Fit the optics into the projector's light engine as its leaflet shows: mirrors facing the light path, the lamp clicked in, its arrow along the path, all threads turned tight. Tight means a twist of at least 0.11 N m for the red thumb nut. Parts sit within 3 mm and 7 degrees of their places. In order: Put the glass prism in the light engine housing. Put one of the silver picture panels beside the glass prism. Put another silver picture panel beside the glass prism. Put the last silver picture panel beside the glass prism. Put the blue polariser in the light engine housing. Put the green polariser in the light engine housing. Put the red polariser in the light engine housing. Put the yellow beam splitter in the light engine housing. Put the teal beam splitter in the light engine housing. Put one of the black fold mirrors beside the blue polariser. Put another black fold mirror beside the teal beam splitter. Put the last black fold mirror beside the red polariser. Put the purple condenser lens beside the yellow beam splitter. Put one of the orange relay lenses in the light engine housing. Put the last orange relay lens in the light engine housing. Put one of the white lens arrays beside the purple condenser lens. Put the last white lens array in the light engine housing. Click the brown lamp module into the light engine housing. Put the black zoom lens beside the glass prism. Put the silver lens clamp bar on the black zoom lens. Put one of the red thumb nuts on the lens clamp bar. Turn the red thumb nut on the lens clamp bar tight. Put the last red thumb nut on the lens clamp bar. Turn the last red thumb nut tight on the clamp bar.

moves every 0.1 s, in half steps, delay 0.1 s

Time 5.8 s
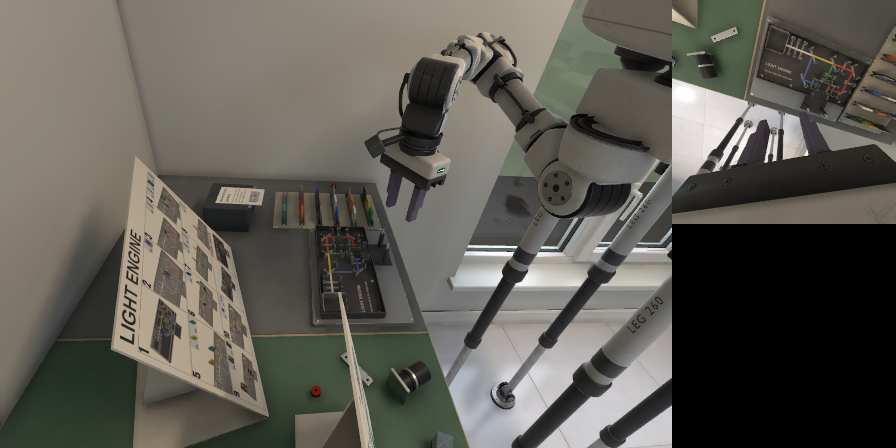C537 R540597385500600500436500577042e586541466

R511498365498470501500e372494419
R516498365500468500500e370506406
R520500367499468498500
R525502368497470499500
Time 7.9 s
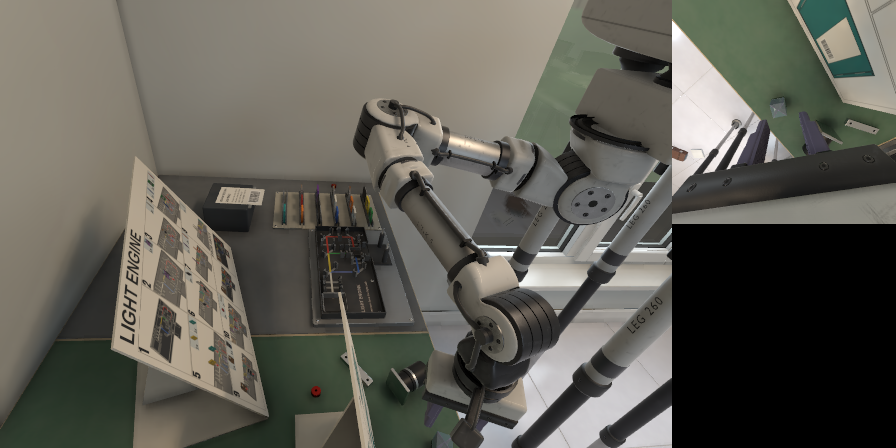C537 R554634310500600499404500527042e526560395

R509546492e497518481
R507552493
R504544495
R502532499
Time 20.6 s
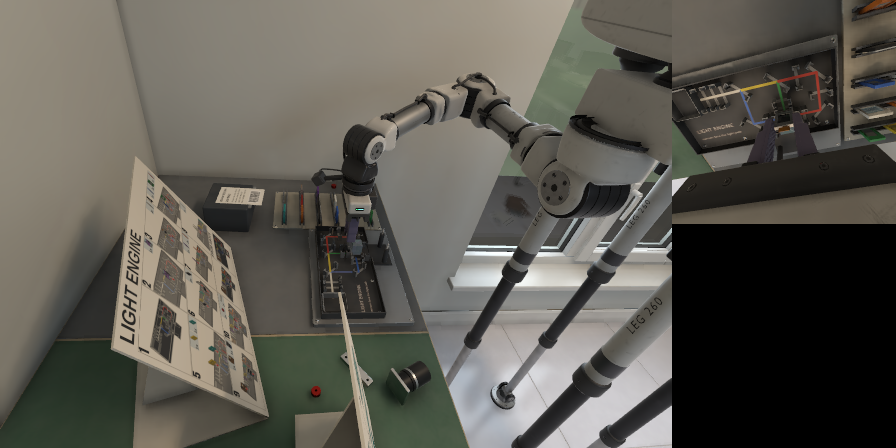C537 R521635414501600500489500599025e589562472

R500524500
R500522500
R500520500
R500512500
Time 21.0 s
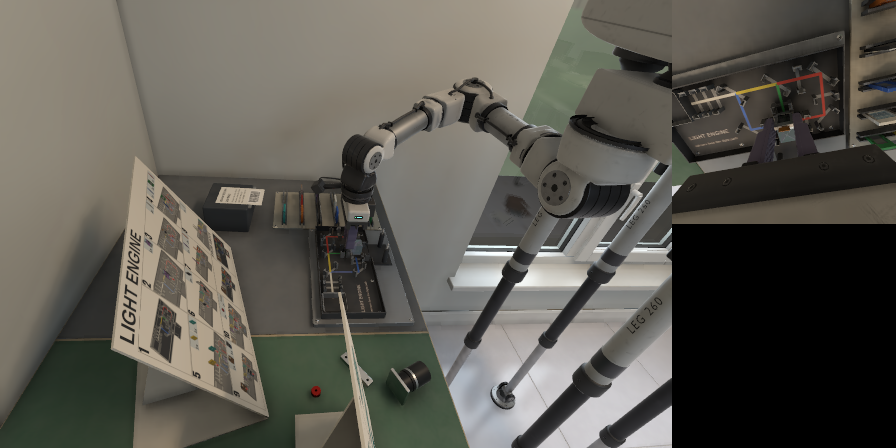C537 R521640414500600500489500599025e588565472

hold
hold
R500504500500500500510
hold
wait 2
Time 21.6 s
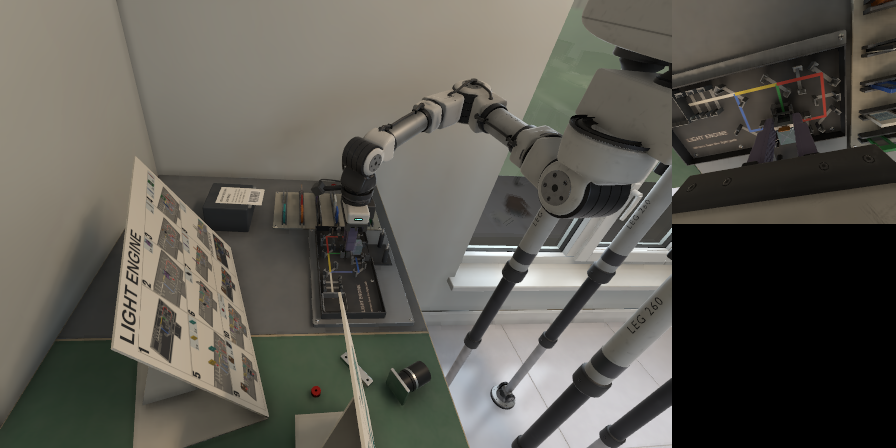C537 R521641414500600500489500599029e588566472

hold
hold
R500488500
R500468500e504474499
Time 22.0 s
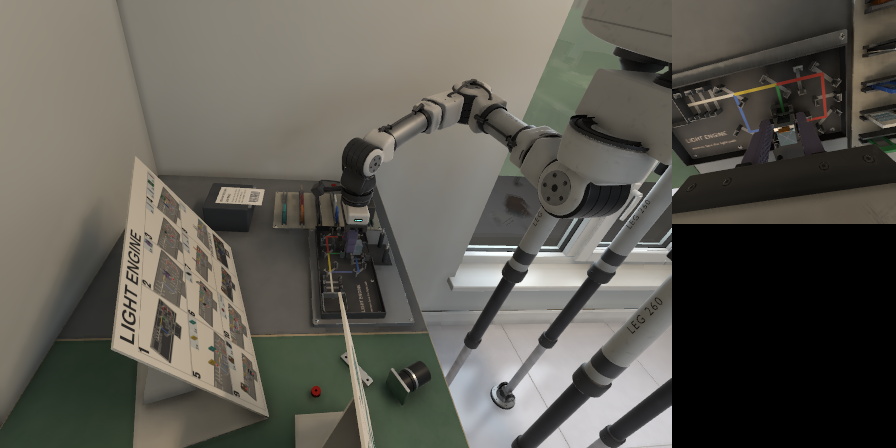C537 R521641414500600500489500599035e588566472

R499448517
R501438545
R501448581
R502474611e567492513
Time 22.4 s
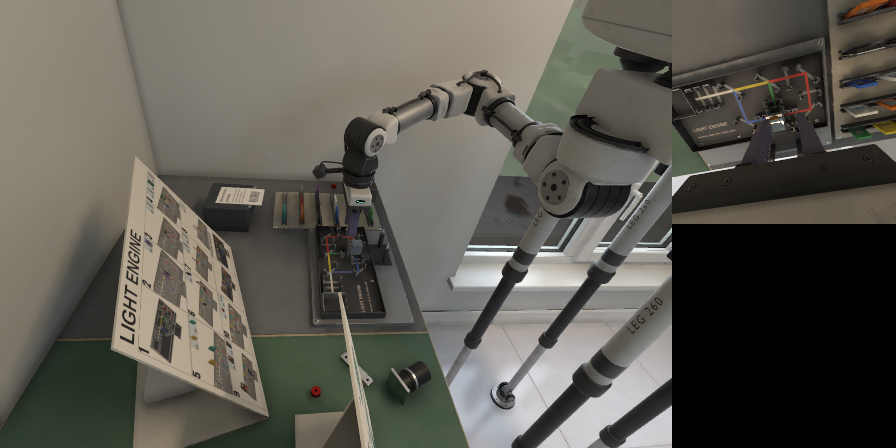C537 R521631420500600500489500599035e592561473

R501494631e565502512
R501500639e562504509
R501500639e550510507
R503500638e539510505
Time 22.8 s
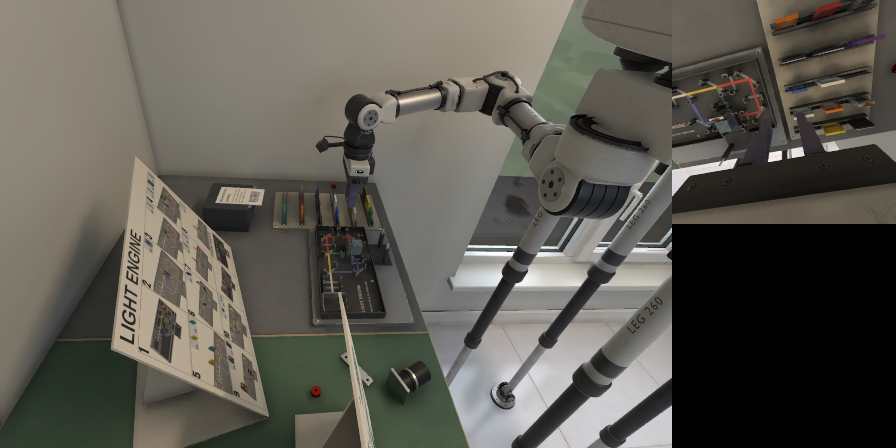C537 R521629446500600499489501599035e605561475

R502506633e528510503
R501518624e516512502
R501530595
R502540557
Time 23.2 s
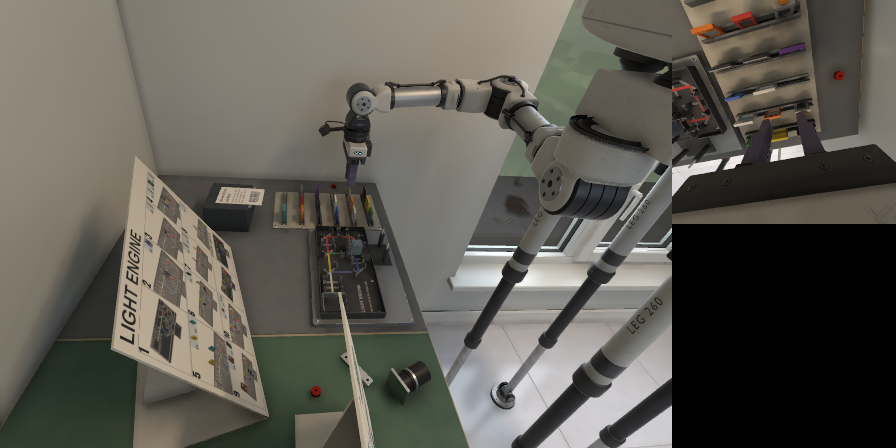C537 R522631473500600499489501599035e611563476

R499536524
R500522507
hold
hold
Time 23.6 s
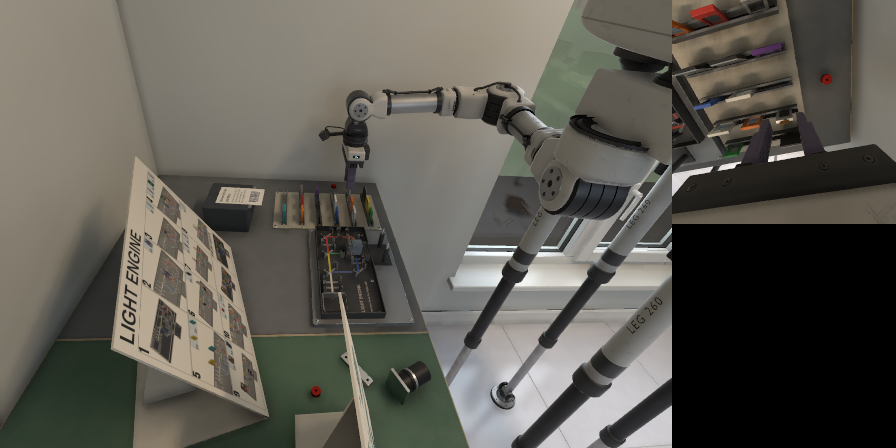C537 R522637478500600500489500599035e611567476

hold
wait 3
R497514499
R497530499
R498534501
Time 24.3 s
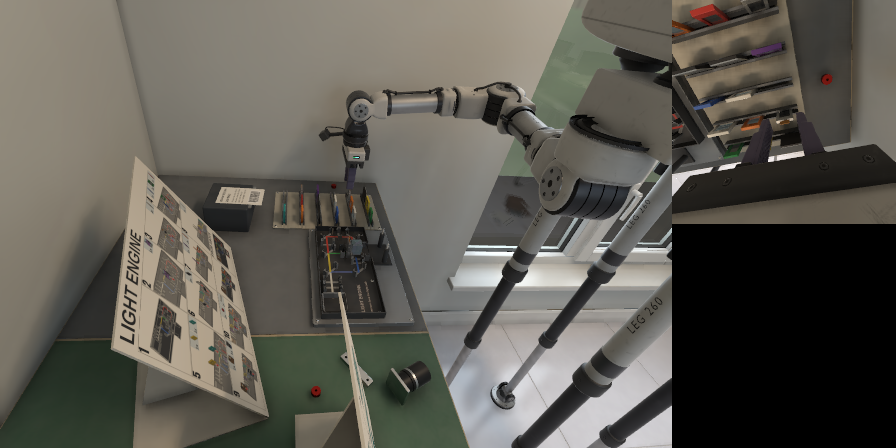C537 R522638478500600500489500599035e611568476

R500528500
R500516500
hold
hold
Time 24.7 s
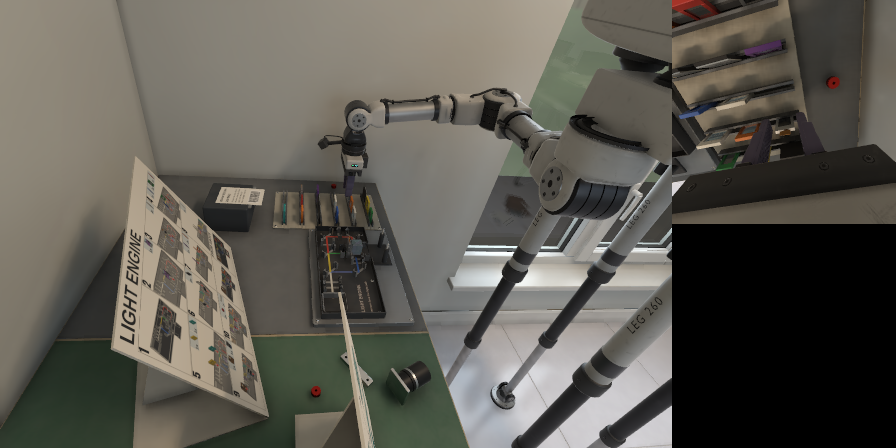C537 R522644478500600500489500599035e611571476

hold
R500500500500500500465
hold
hold
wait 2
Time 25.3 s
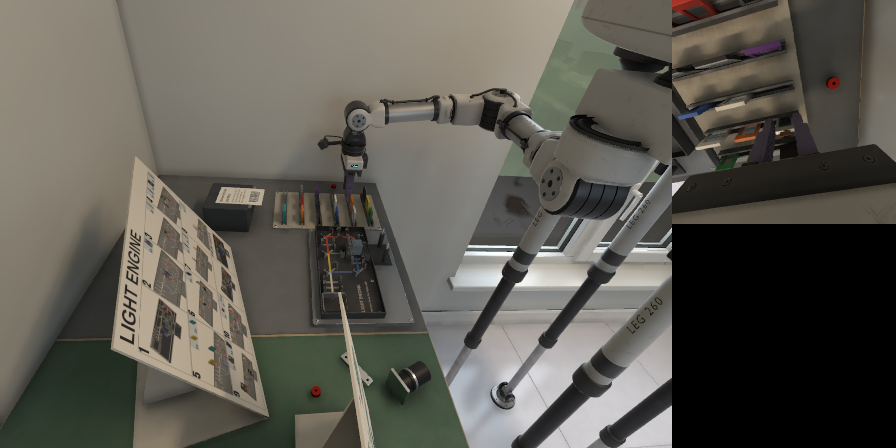C537 R521644478500600500489500599025e611571476

hold
R500488500e497486499
R500468500
R499438496500498500500
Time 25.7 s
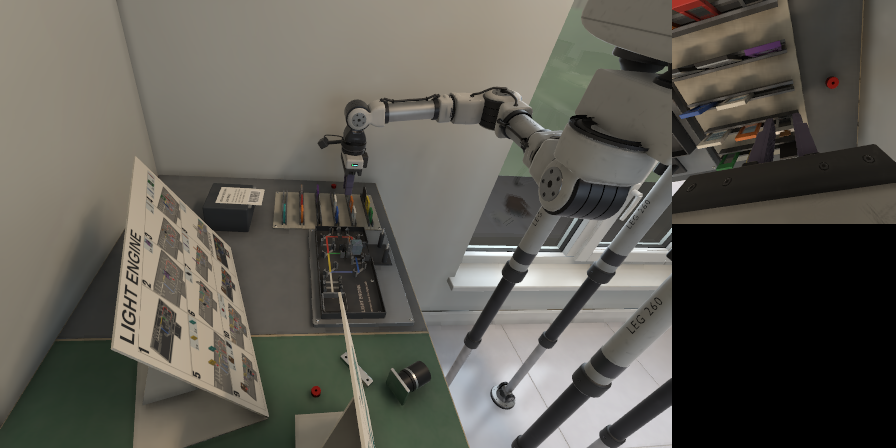C537 R521642478500600500489500599025e611570476

R501410490500494500500
R503410462500476500500e507452496
R508436418500448500500e507460496
R510468381499424498500e499482498
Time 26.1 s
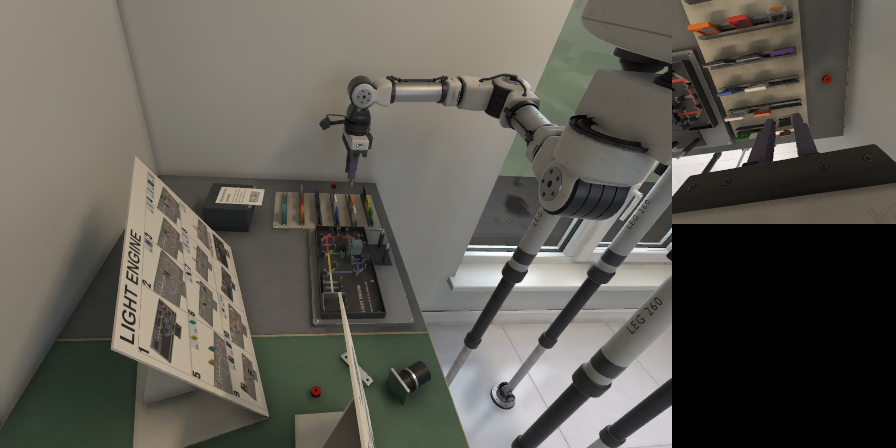C537 R522626473500600500478500597025e612562476

R511488368499414498500e490496499
R510498364499412498500e478502500
R510502364499412498500e468504499
R510502364499412498500e455502497
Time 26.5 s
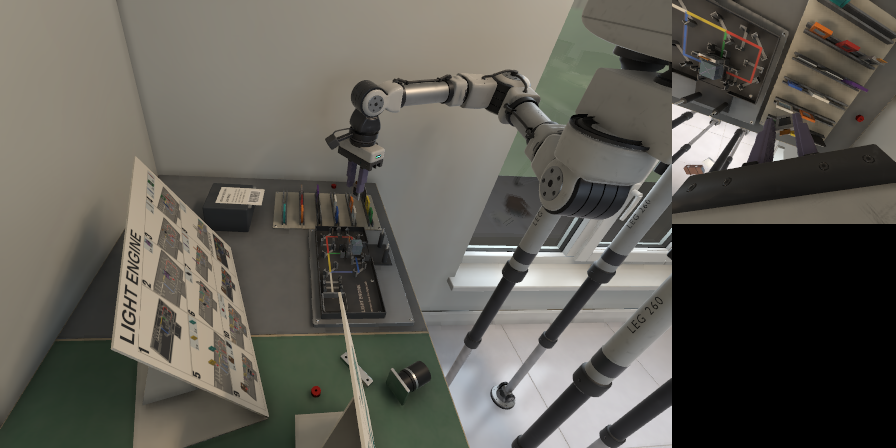C537 R524623446500600500426500567025e610560475

R510502364499412498500e446502495
R511504368497416499500e436506490
R509510376497422499500e429512487
R506520405498438501500e438512486
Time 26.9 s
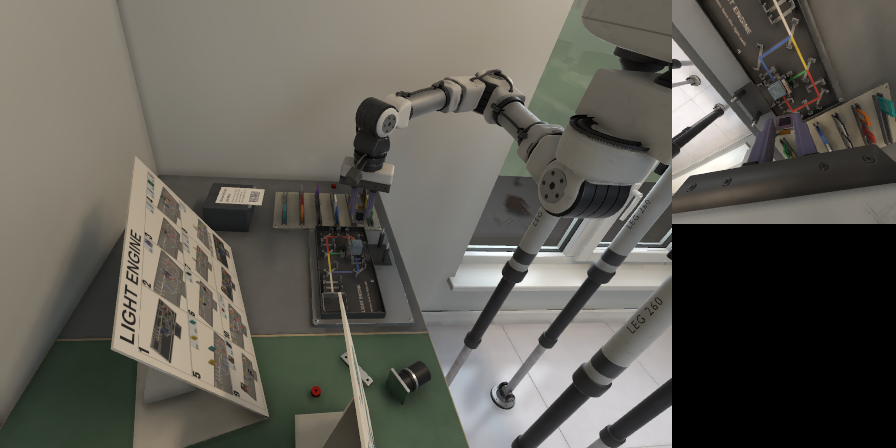C537 R526623418500600500401500512025e599560474

R504534442500464500500e460520493
R503534476500484500500e482520498
R500520493e492512498
Re501502502
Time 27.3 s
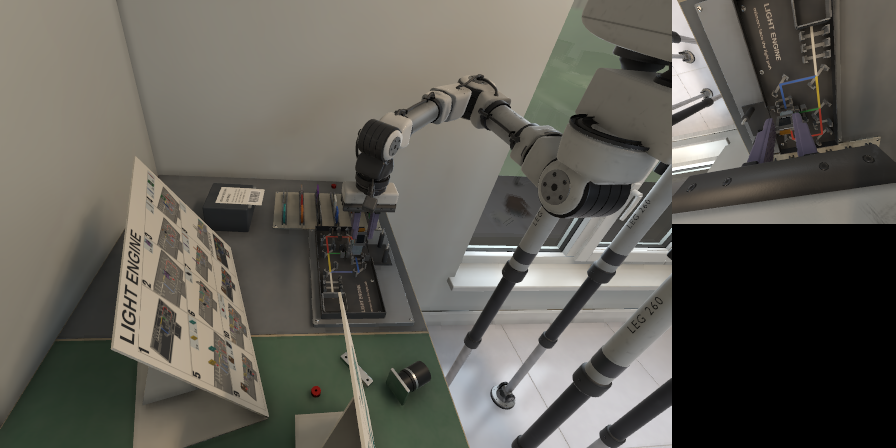C537 R527629408500600500401500488025e590563472

hold
hold
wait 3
R500516500500502500500
R500532500500504500500
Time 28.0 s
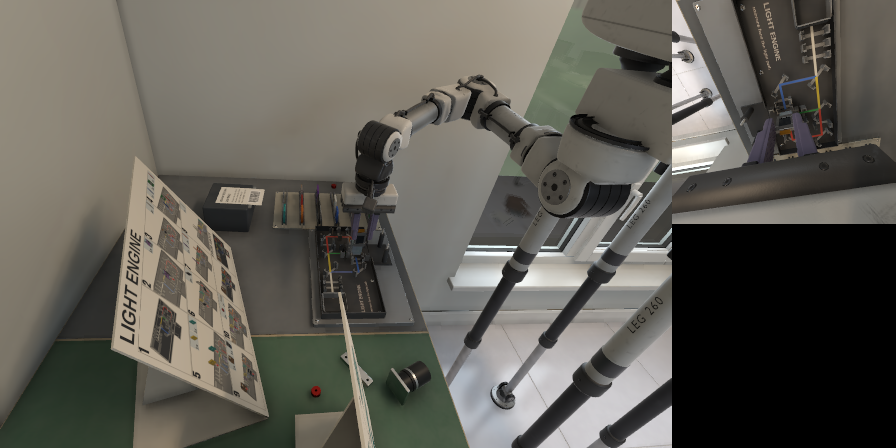C537 R527629408500600500401500488025e590564472

R500536500
R500532500
R498528501
R500526500
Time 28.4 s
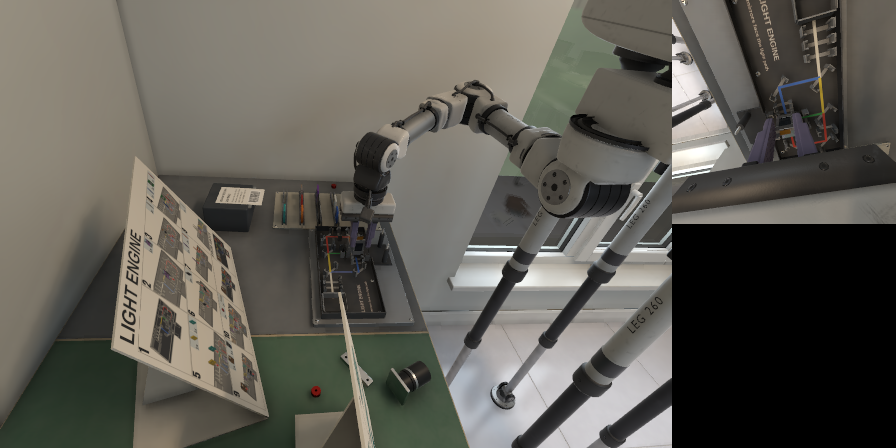C537 R527636408500600500401500490025e589567473

R500522500
R500518500
R500510500
hold
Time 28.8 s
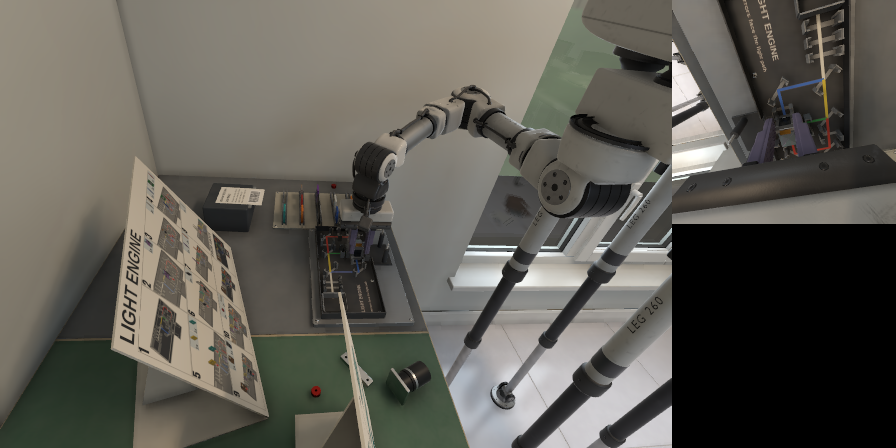C537 R527640408500600500401500490025e589570473

hold
R500508500500500500510
hold
hold
hold
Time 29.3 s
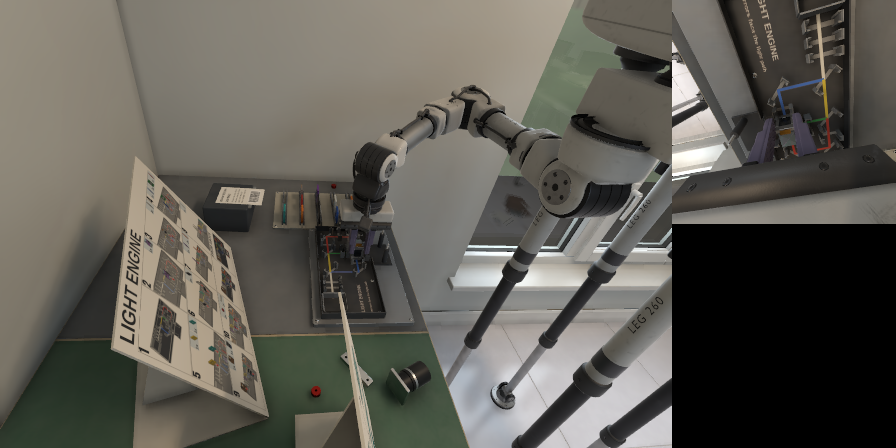C537 R527640408500600500401500490030e589570473

R500488500e499486498
R500466500
R492448513500508500500
R478438536500524500500
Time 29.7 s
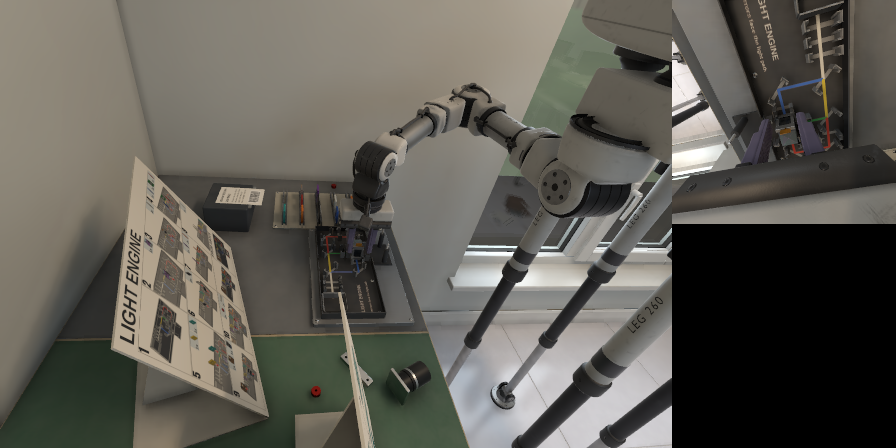C537 R527638408500600500401500490035e589568473

R462450569500546500500
R446474596498566501500e522488504
R436494613498576501500e514496503
R433500619500580500500e503498501
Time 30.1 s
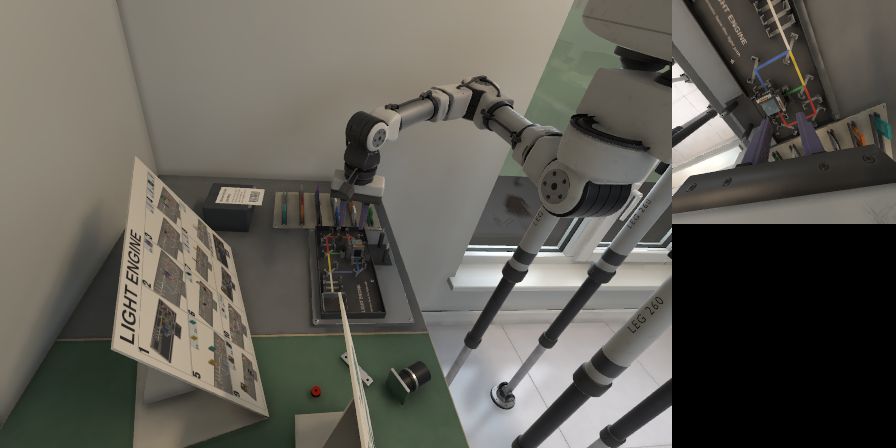C537 R520629420500600500402500519035e593564473

R433500619500580500500e488498496
R433500619500580500500e479500494
R431500620501580502500e471504493
R431500620503580501500e462506489
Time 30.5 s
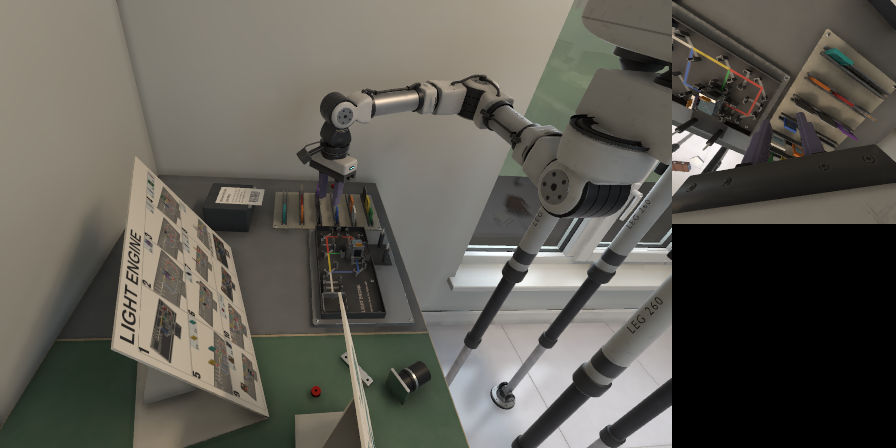C537 R506629444500600499428501569035e591564473

R434506614503576501500e457504486
R440516605501572502500
R453528581501556502500
R472542548501532502500
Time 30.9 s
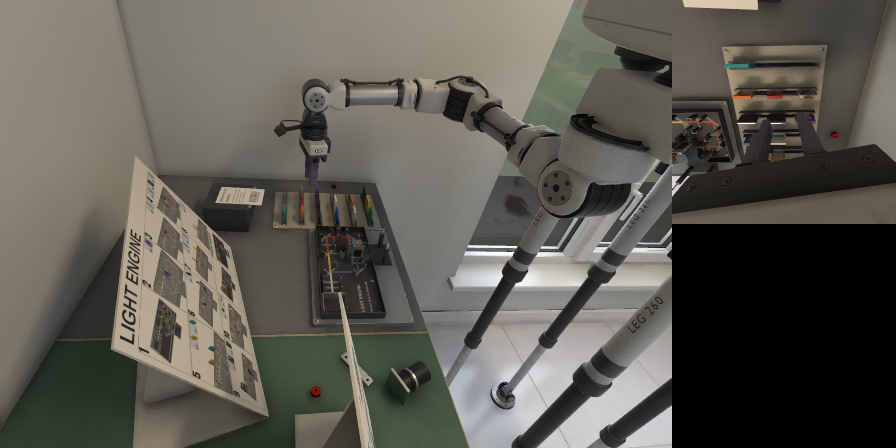C537 R493630468500600499474501597035e582566470

R488538518501512502500
R495522503
R498506501
R500502500502500499500
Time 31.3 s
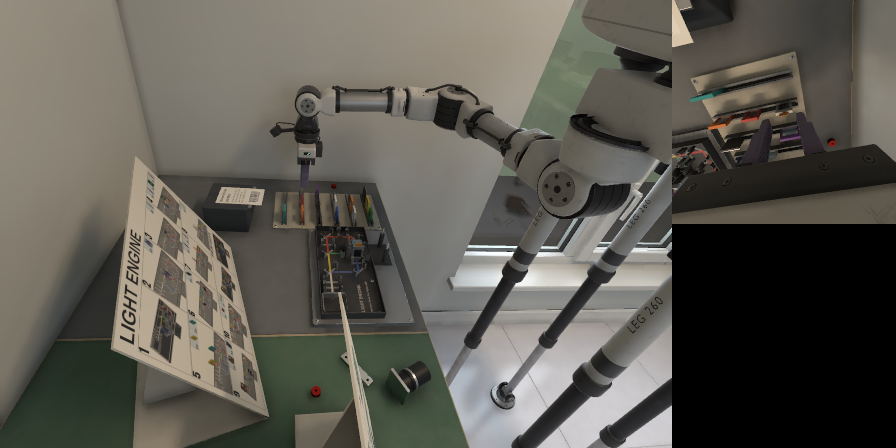C537 R489637474500600499489501599035e579570469

hold
hold
hold
hold
R500516500
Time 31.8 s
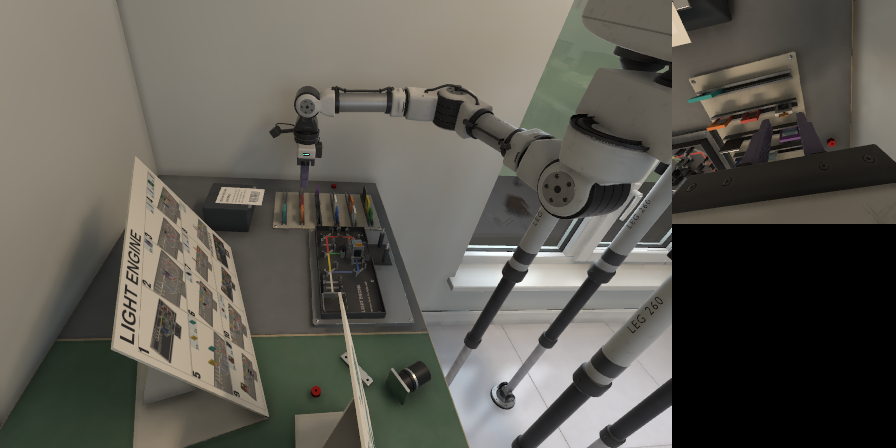C537 R489637474500600500489500599035e578570469

R500532500
R500538500e500514500
R500530500e500508500
R500516500
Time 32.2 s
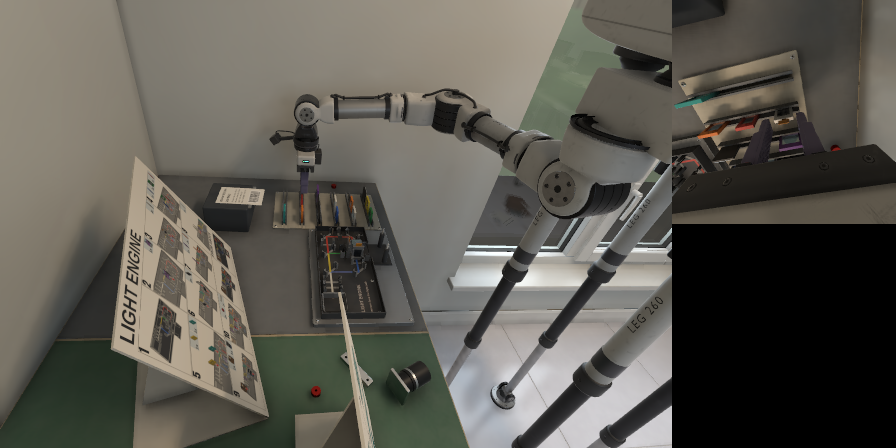C537 R489643474500600500489500599035e578572469

hold
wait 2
R500500500500500500465
hold
hold
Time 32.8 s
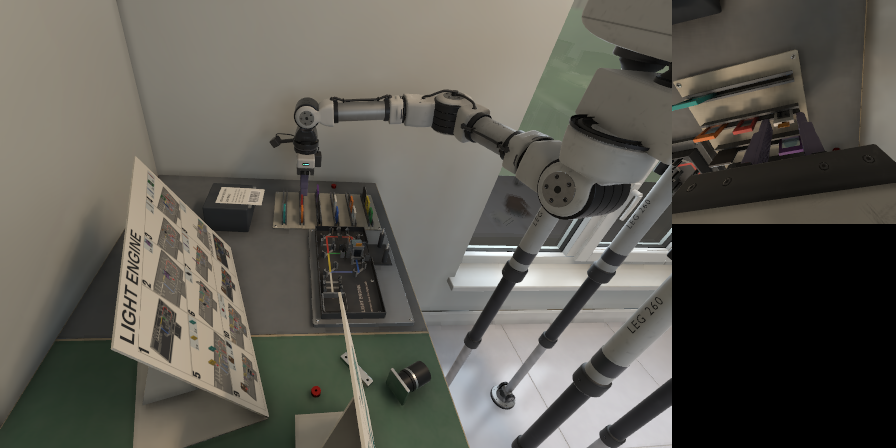C537 R489644474500600500489500599035e578573469

hold
hold
hold
R500488500
R500470500
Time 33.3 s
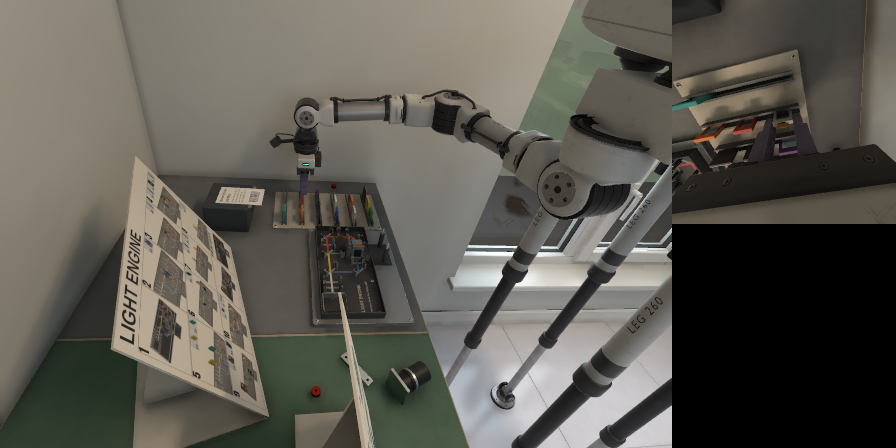C537 R489644474500600500489500599025e578573469

R500442500500498500500
R502416496500496500500e510456501
R517410475500480500500e521452506
R541428442500452500500e542456513
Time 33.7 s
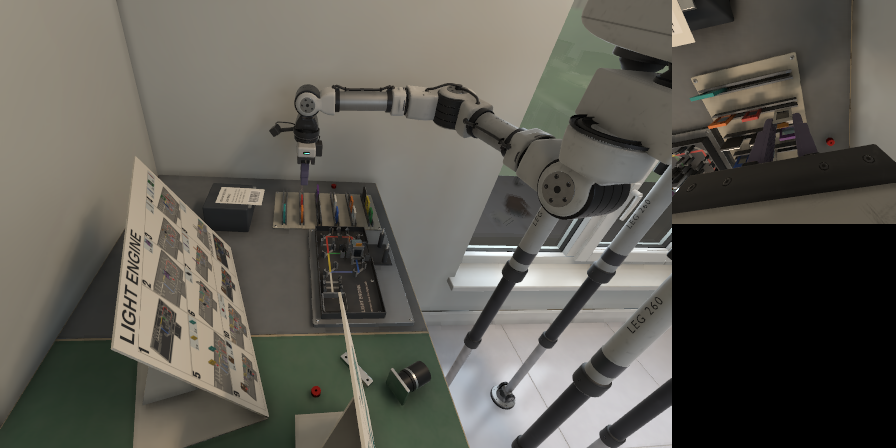C537 R489633474500600500488500599025e579568469

R559458412499426498500e557472517
R569484399499414498500e557486517
R573498394499410498500e550496514
R574502391499410498500e544500512
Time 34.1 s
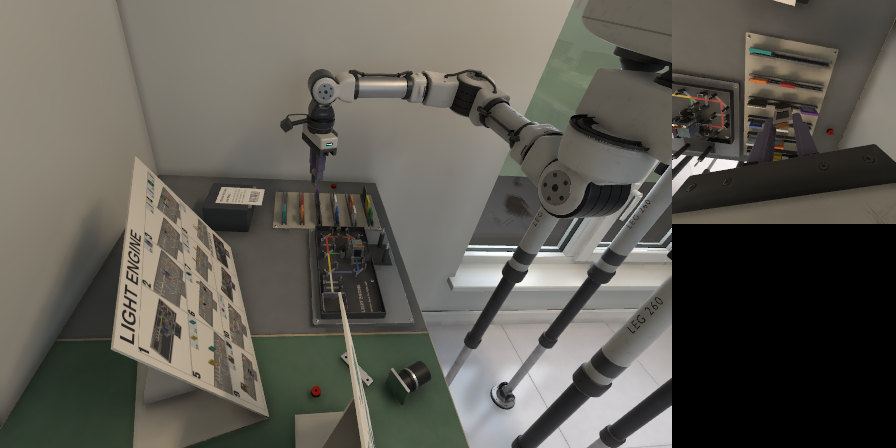C537 R500623459500600500446499584025e589561472

R574502391499408498500e534502508
R574502391499408498500e529504507
R572506395499412498500e521508506
R566512404499420498500e509512503
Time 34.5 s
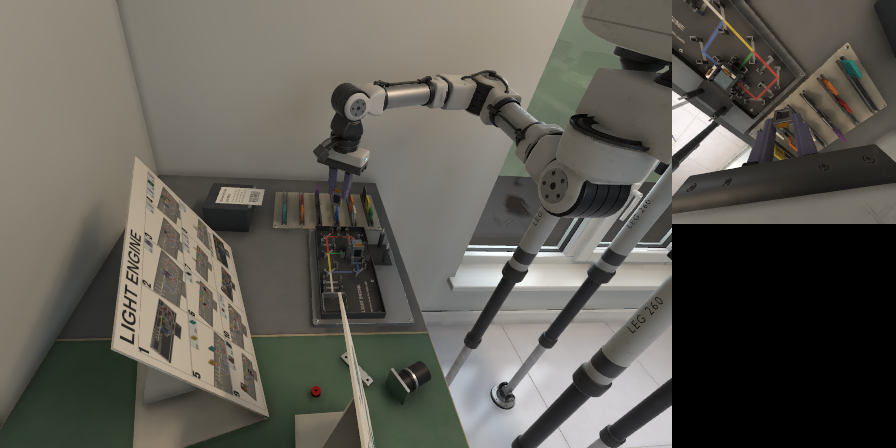C537 R515623437499600500406499534025e597561474

R549524426499438498500e501514502
R529536457499462498500
R513534479499484498500
R503520493
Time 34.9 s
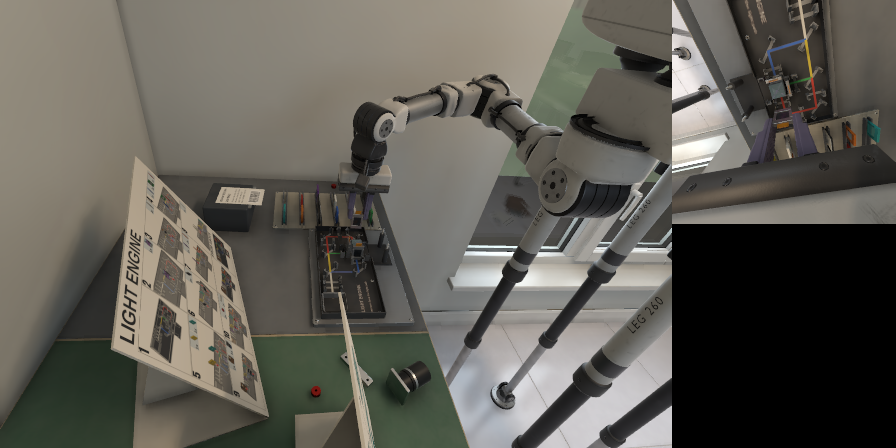C537 R525627421500600500400500491025e598564474

hold
hold
hold
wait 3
R501516502
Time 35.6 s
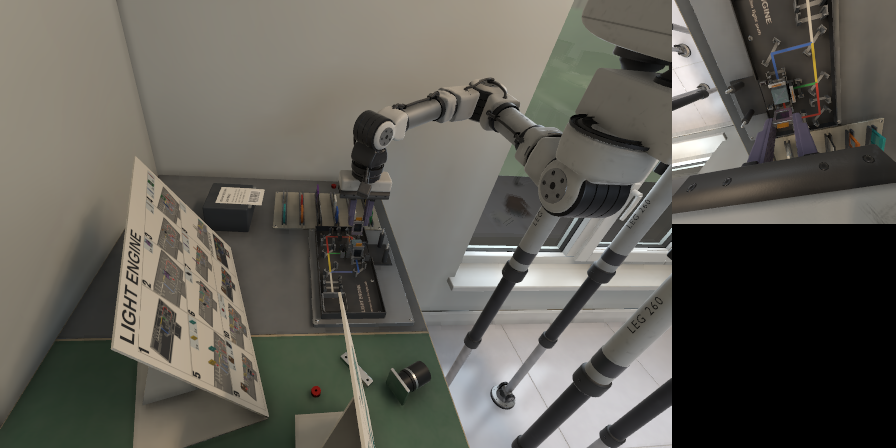C537 R525629421500600500401500489025e598565475

R501532502
R499538503
R500532500
R500528500
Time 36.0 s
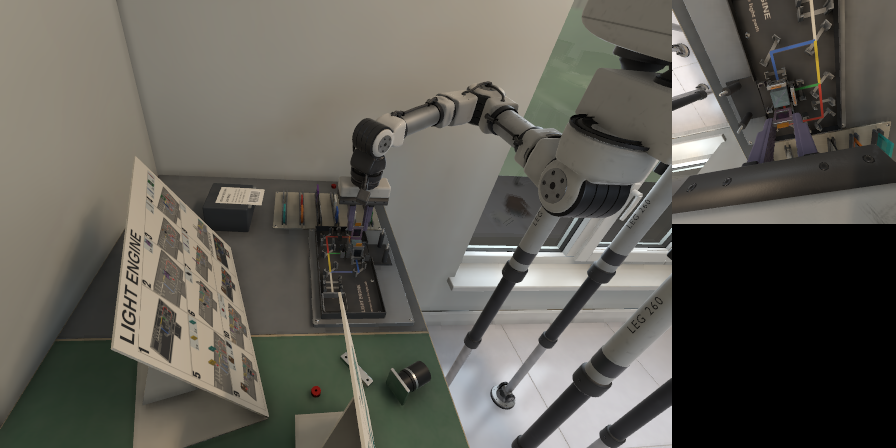C537 R526634421500600500401500489025e598568475

R500526500
R500522500
R500520500
R501512502
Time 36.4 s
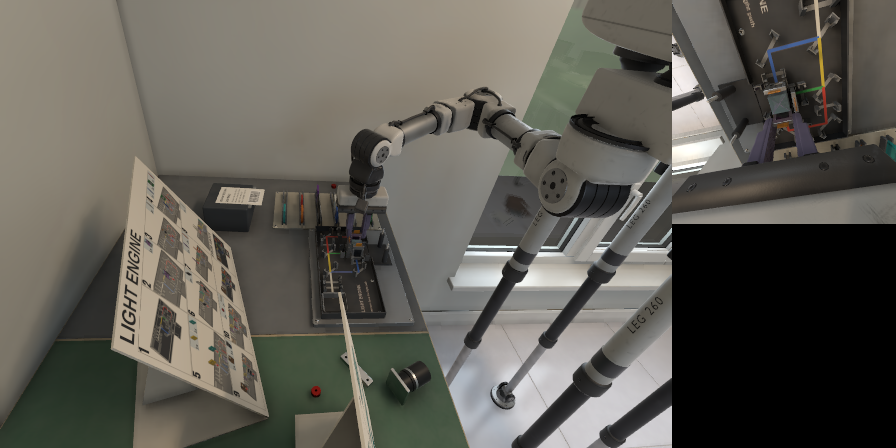C537 R525640421500600500401500489025e597571475

hold
hold
R500502500500500500510
hold
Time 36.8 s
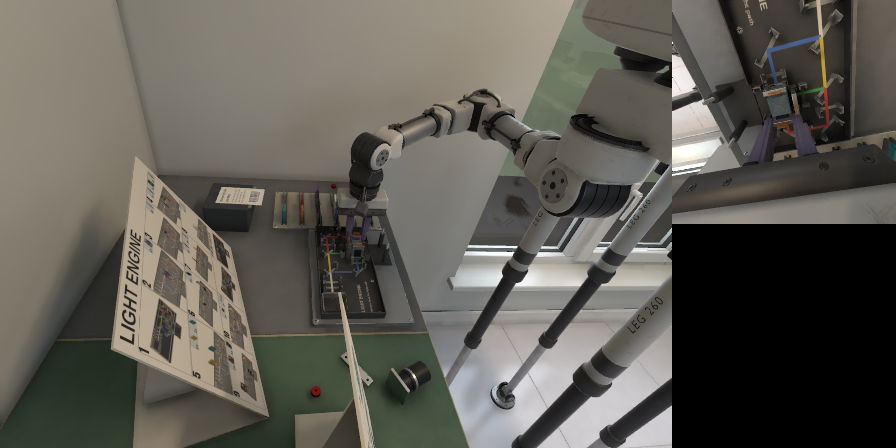C537 R526641421500600499401500489025e597572475

hold
hold
R500488500e496484498
R500468500
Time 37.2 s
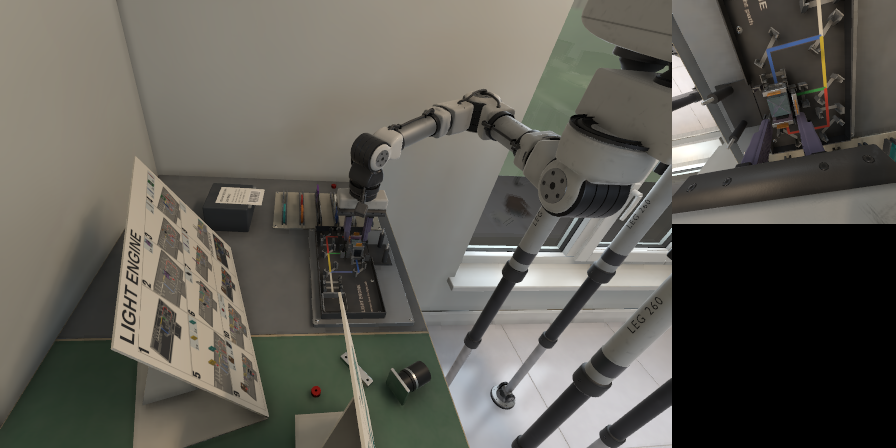C537 R526641421500600499401500489035e598572475

R497450507500510500500
R492440520500530500500
R484448537500556500500
R481472551500578500500e512480499
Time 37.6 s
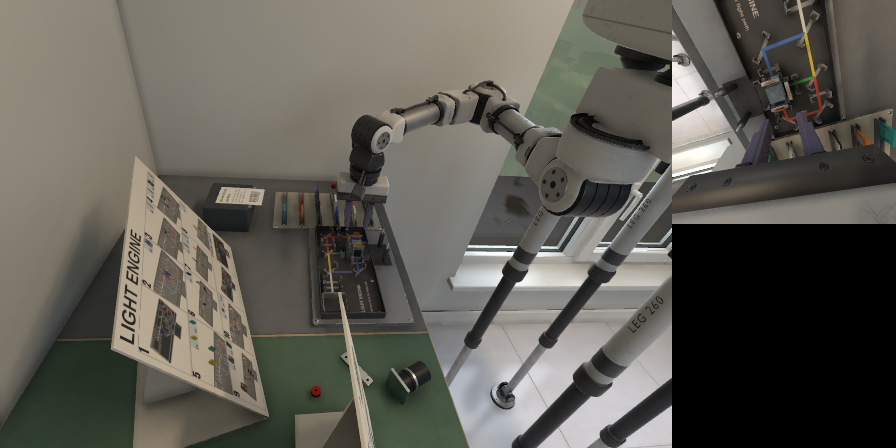C537 R524631423500600500400500503035e598567475

R477492559500592500500e513486501
R474500563500596500500e507490500
R474500563500598500500e506496501
R476500564500598500500e503500501
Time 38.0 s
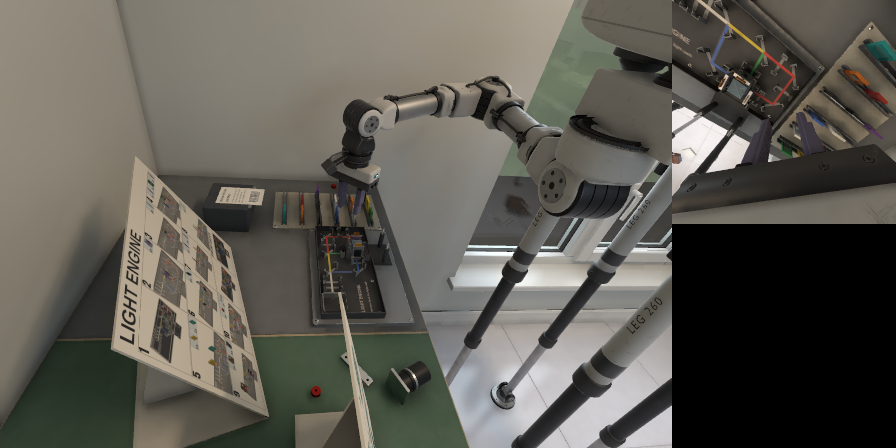C537 R520629435500600500422500563035e600564475

R476506562500594500500
R477516556500588500500e497502499
R483528543500570500500
R489540527501542502500
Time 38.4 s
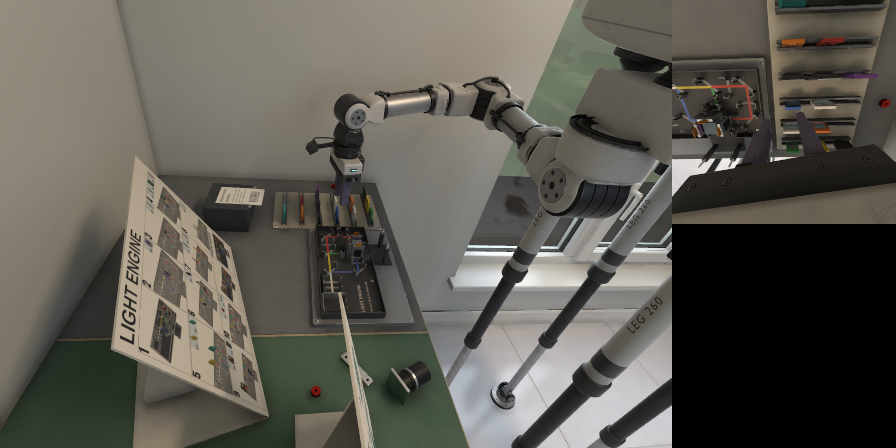C537 R515631448500600499477501597035e601564475

R495538511501518502500
R499522503
hold
R500500500
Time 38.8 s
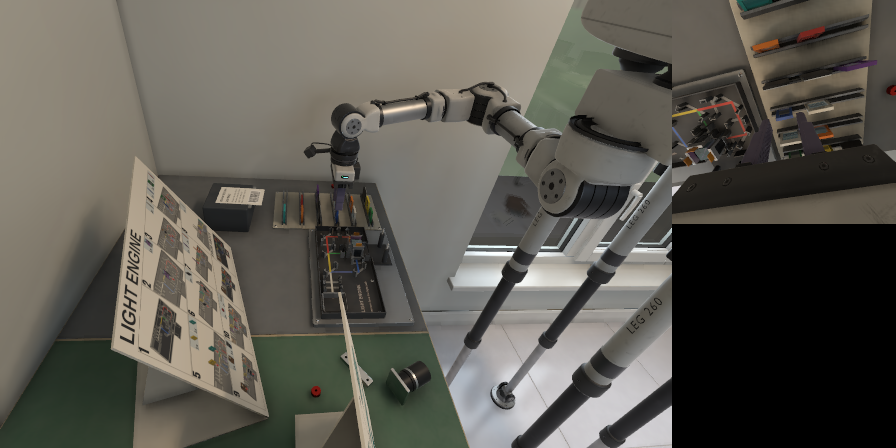C537 R514637450500600500489500599035e600568475

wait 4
R500516500
R500530500
R500534500
R500526500
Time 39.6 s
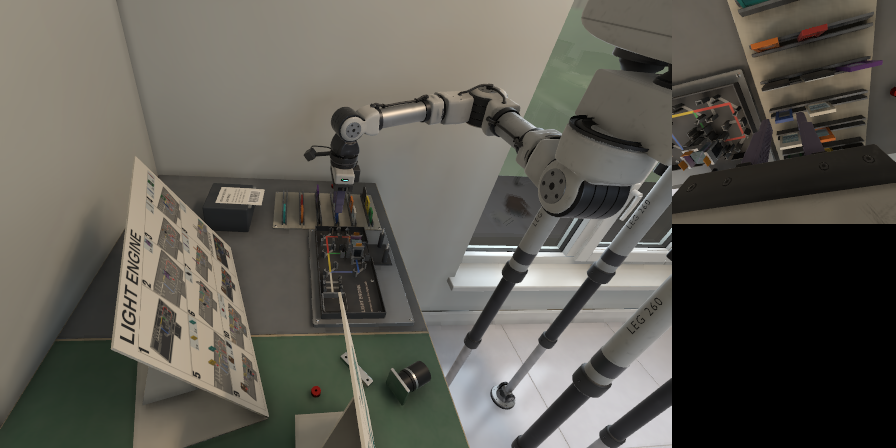C537 R514640450500600500489500599035e600569475

R500516500
hold
hold
hold
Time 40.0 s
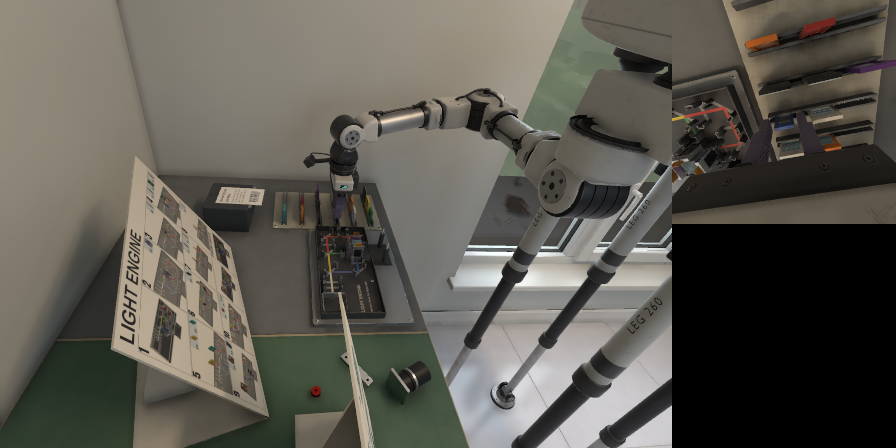C537 R514644450500600500489500599035e600572475

R500498500500500500465
hold
hold
hold
hold
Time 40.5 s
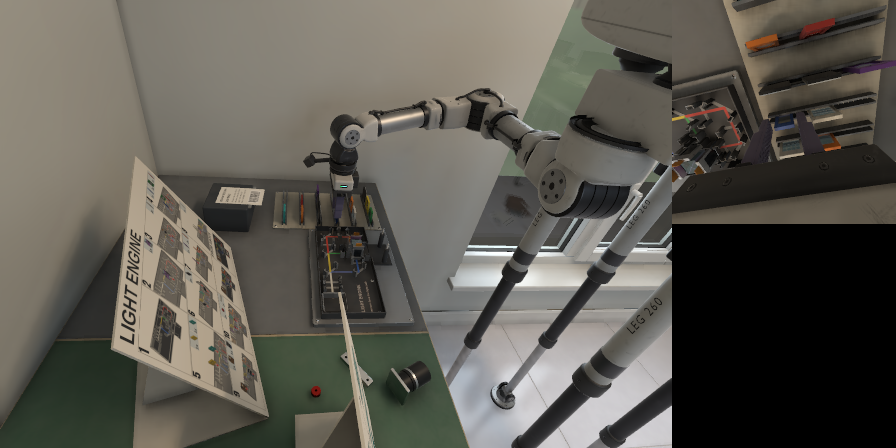C537 R514644450500600500489500599030e600571475

hold
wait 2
R500488500e500488500
R500468500e499474498
R502436496500496500500
